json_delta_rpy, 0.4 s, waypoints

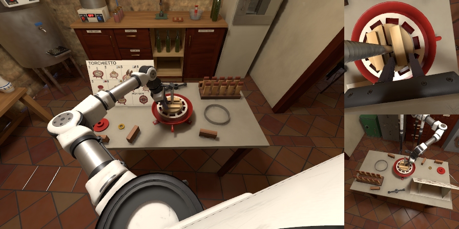R 752 -166 132, -11 -33 -94, -95 32 0, 34. Base. Camera 243 -25 690, 60 -21 -77, -33 -95 0

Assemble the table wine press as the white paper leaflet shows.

{"arm": {"position": {"x": -3.4, "y": 67.7, "z": 29.5}, "rotation": {"roll": -0.4, "pitch": 0.0, "yaw": -0.4}}}
